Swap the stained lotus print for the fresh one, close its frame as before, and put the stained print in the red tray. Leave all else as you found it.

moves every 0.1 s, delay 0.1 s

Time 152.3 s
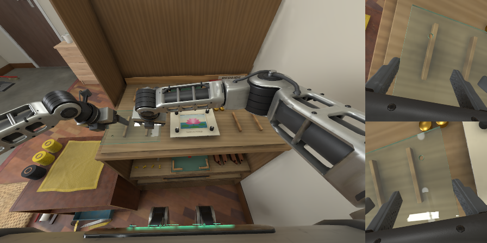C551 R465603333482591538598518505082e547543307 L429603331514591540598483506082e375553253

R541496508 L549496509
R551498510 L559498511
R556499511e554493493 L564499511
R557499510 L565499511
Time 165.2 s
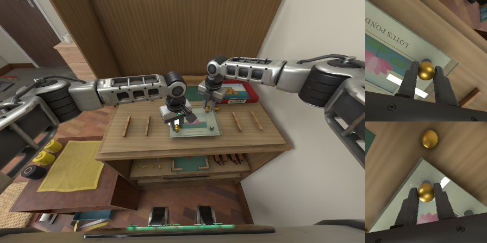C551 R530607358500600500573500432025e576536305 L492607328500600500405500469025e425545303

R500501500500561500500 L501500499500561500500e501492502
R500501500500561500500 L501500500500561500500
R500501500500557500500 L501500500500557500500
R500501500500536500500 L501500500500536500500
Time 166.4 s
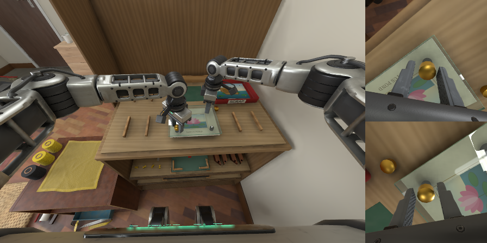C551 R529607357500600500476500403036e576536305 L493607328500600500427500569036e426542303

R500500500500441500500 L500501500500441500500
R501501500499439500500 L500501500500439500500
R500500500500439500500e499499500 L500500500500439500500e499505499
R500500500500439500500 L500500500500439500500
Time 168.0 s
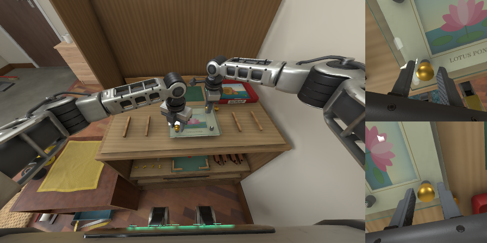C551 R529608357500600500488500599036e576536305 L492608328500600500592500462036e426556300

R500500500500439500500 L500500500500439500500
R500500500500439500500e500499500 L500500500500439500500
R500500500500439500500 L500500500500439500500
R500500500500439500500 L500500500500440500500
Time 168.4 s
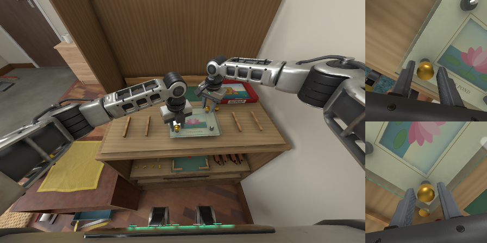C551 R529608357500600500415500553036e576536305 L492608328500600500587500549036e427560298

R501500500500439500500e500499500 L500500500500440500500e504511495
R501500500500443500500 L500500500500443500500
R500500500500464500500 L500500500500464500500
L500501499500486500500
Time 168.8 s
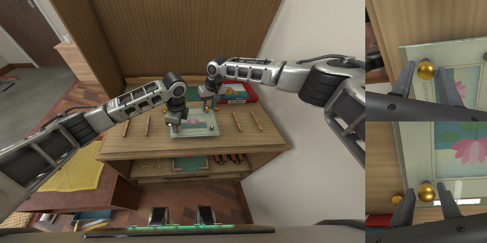C551 R530608358500600500405500468036e576536305 L492607328500600500519500598036e429565295

L500500500
R500500500500500500500
hold
R500500500500502500482 L500500500500502500482
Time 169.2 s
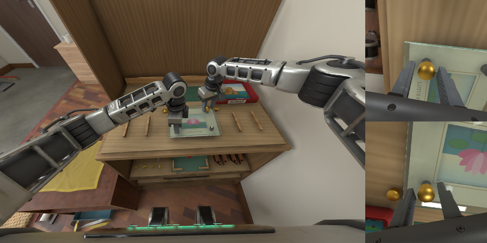C551 R530608357500600500410500457036e576536305 L492608328500600500506500600036e430566295

R500500500500510500500 L500500500500510500500
R500500500500520500500 L500500500500521500500
R500500500500537500500e499498501 L500500500500538500500
R500500500500553500500 L500500500500552500500
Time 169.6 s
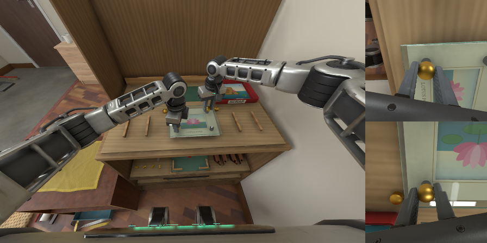C551 R530608357500600500403500477025e576536305 L492608328500600500528500596025e429565295

R500500500500560500504 L500500500500559500500e495485507
R500500500500561500500 L500500501500561500504
R500500500500561500500e500499500 L500500501500561500500
R500500500500561500500 L501500501500561500500
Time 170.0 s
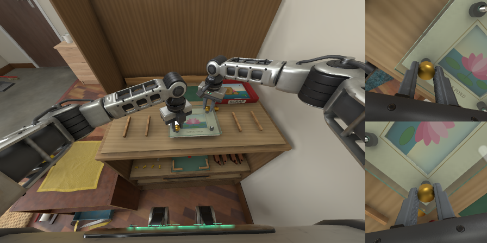C551 R529608358500600500420500560025e576536305 L492608328500600499591500541025e427560298

R500500500500561500500 L501500501500561500500
R500500500500561500500e499499501 L501500501500561500500
R500500500500561500500 L501500501500561499500
R500500500500561500500 L501500501500561499500
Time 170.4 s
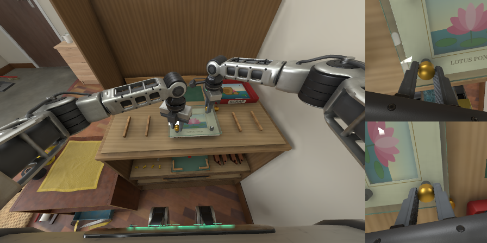C551 R529608358500600500497500600025e576536305 L492608328500600499589500454025e426555300

R500500500500561500500e500499500 L502500501500561499500e498488504
R500500500500560500500 L502500501500561499500
R500500500500560500500 L502500500500561499500
R500500500500561500500e499499501 L502500500500561499500
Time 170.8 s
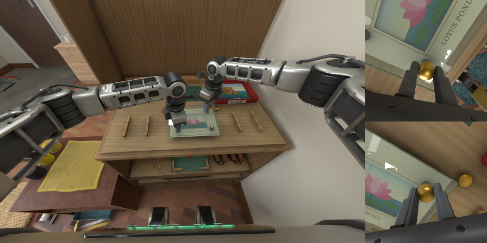C551 R530608358500600500576500565025e576536305 L492608328500600499520500402025e426550301

R500500500500561500500 L502500500500561499500
R500500500500561500500 L502500500500561499500
R500500500500561500500e499499501 L502500500500561499500
R500500500500561500500 L502500499500561499500
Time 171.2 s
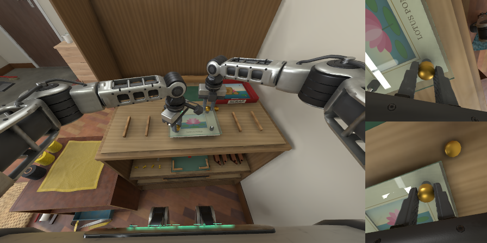C551 R529608358500600500598500482025e576536305 L492608328500600500436500423025e425548302

R500500500500561500500 L502500499500561500500e502491503
R500500500500561500500 L502500499500561500500
R500500500500561500500e500499500 L502500499500561499500
R500500500499561500500 L501500499500561500500
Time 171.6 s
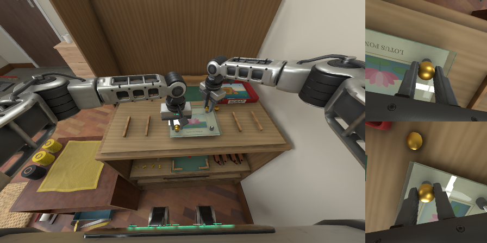C551 R530607358500600500547500412025e576536305 L492607329500600500400500502025e425544303

R500500500499561500500 L501500499500561500500
R500500500500557500500e500500500 L501500499499557500500
R500500500500536500500 L501500499499537500500
R500500500500514500500
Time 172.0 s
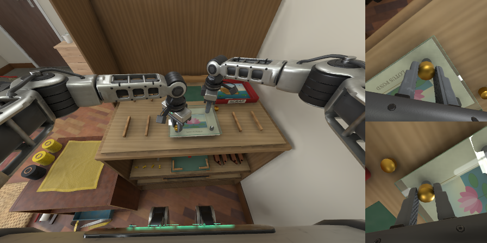C551 R530608357500600500467500406025e576536305 L492607328500600500434500575025e426542303

hold
hold
R500500500500490500511 L500500499500491499511
R500500500500478500500 L500500499500479499500
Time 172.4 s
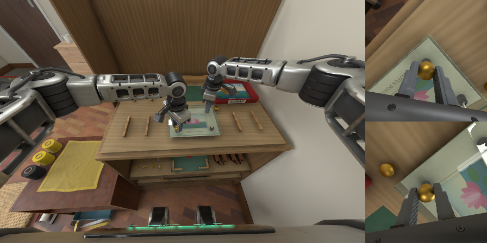C551 R530608357500600500463500407025e576536305 L492607328500600500437500578025e426542304

R500500500500462500500 L500500500500461500500e500500500
R500500500500448500500 L500500501500447501500
R500500500500441500500e500498500 L500500501500440500500
R500500500500439500500 L500500500500439500500
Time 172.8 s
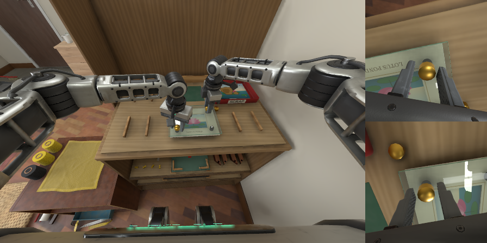C551 R529607357500600500523500403036e576536305 L492607328500600500404500527036e426542303

R500500500500439500500 L499500500500439500500
R500500500500439500500e500499500 L500500500500439500500
R501500500500439500500 L500500500500439500500
R500500500500439500500 L500500499500439500500e502505499
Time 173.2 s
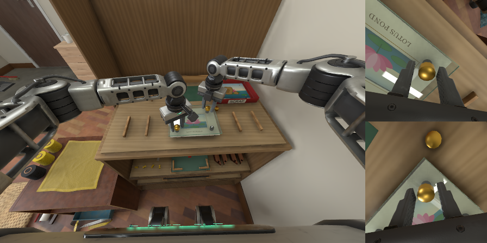C551 R530607358500600500591500458036e576536305 L492607328500600500419500441036e425546303

R500500500500439500500 L500500500500439500500
R500500500500439500500 L500501500500440500500
R500501500500439500500e500498500 L500501500499440500500
R500500500500440500500 L501500500500439500500
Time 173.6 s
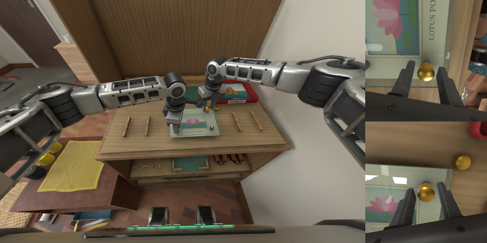C551 R530608357500600500590500545036e576536305 L492608328500600500495500400036e425549302

R500499500500439500500 L500500500500439500500e501506498
R500500500500439500500 L500500500500439500500
R500501500500439500500 L500500500500439500500
R500500500500439500500e500499500 L500500500500439500500
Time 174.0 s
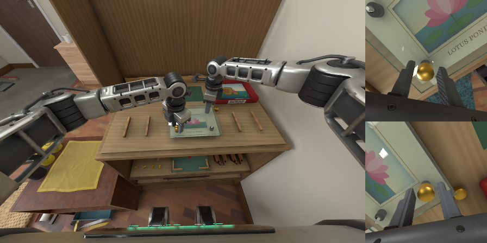C551 R530608358500600500521500598036e576536305 L492608328500600500575500434036e426552301

R500500500500439500500 L500500500500439500500
R500500500500439500500 L500500500500439500500
R500500500500439500500e500499500 L500500500500439500500e503509497
R500500500500439500500 L500500500500439500500
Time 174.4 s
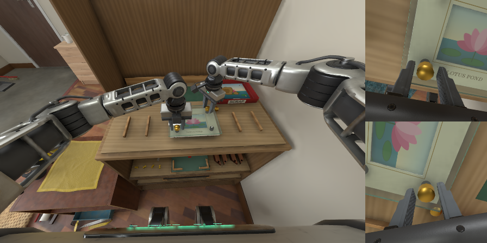C551 R530608357500600500437500578036e576536305 L492608328500600500598500517036e427557299

R500500500500439500500 L500500500500440500500
R500500500500440500500e500499500 L500500500500440500500
R500500500500440500500 L500500500500439500500
R500500500500443501500 L500500500500443500500
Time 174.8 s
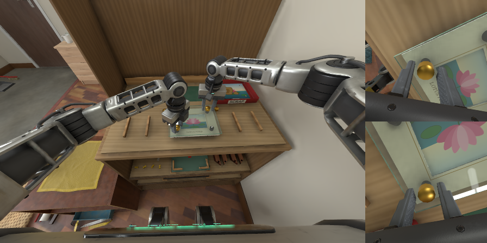C551 R530608357500600500400500500036e576536305 L492608328500600500548500587036e428562297

R500500500500464501500 L500501500500464500500e502506497
R501500500500486500500 L500500500500487500500
R500500500 L500500500500498500500
hold
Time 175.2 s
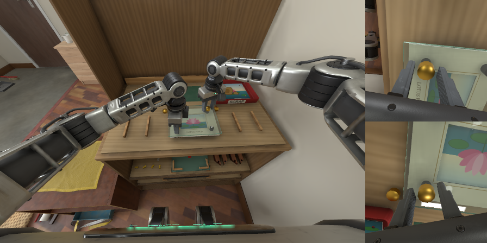C551 R530608357500600500410500457036e576537305 L492608328500600500507500600036e429565295

R500500501500502500482 L500500500500502500482
R500500500500510500500 L500500500500510500500
R500500500500521500500e499497501 L500500500500521500500
R500500500500538500500 L500500500500538500500
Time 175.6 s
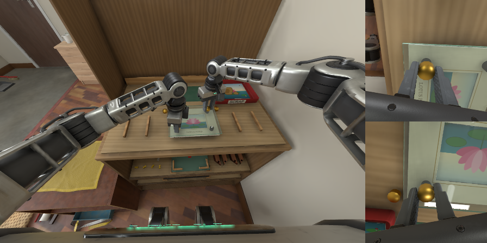C551 R530608358500600500406500466025e576537305 L492608328500600500517500599025e429565296

R500500500500552500500 L500500500500552500500
R500500500500559500504 L500500500500559500504
R500500500500561500500e498498502 L500500500500561500500
R500500500500561499500 L500500501500561500500
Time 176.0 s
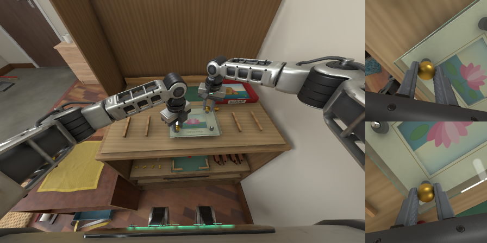C551 R530608358500600500408500540025e576537305 L492608328500600500580500560025e428561297

R500500500500561499500 L501500501500561500500
R500500500500561500500 L501500501500561500500e497487506
R500500500500561500500e498499502 L501500501500561500500
R500500500500561500500 L501500501500561500500
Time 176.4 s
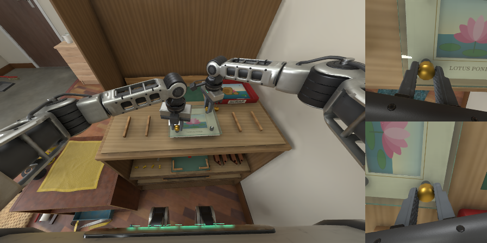C551 R530608358500600500474500597025e576536305 L492608328500600500597500475025e426556299

R500500500500561500500 L502500501500561499500
R500500500500561500500e500499500 L502500501500561499500
R500500500500561500500 L502500501500561499500
R500500500500561500500 L502500500500561499500
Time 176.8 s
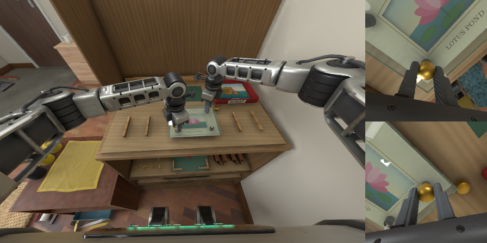C551 R530608358500600500559500580025e576536305 L492608328500600500541500409025e426551301

R500500500500561500500e500499500 L502500500500561499500e500489503
R500500500500561500500 L502500500500561500500
R500500500500561500500 L502500500500561500500
R500500500500561500500e499499501 L502500499500561499500
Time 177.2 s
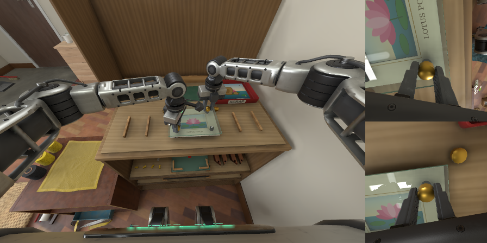C551 R530608358500600500600500504025e576536305 L492608328499600500454500411025e425548302

R500500500500561500500 L502500499500561499500
R500500500500561500500 L502500499500561500500
R500500500500561500500e499499501 L502500499500561500500
R500500500500561500500 L502500499500561500500
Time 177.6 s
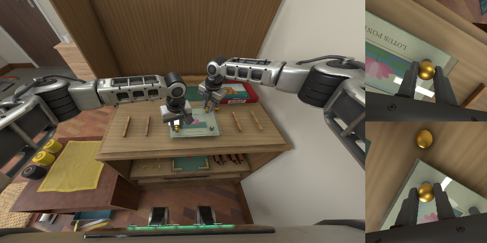C551 R529608358500600500565500424025e576536305 L492608329500600500402500480025e425545303

R500500500500561500500 L501500499499561500500
R500500500500561500500 L501500499499561500500e501492502
R500500500500557499500 L501500499500557500500
R500500500500536500500e499498501 L501500499500537500500
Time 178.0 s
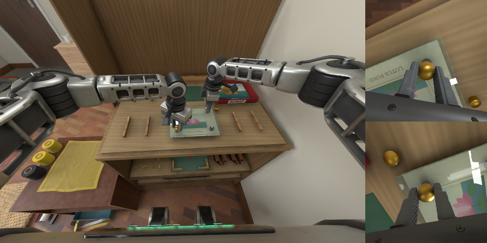C551 R529608358500600500482500402025e576536305 L492608329500600500422500563025e426542303

R500500500500514500500
hold
L500500499500500500500
R500500500500498500511 L500500499500498500511
